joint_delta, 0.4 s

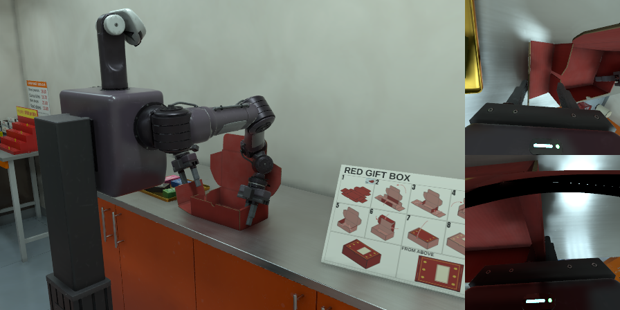R joints 93 5 -130 61 -72 42 139, 473 -100 25, -44 -2 -90, 6 -100 0, 9. L joints 96 58 -112 100 -56 17 137, 490 210 89, 2 -40 -92, 5 -92 40, 61. Torso joints 835. Base. Camera -594 -1089 620, 69 68 -24, 70 -72 -2

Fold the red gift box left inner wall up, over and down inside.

R492482484474488531481491 L509525479486491501458499 T499 B500500500
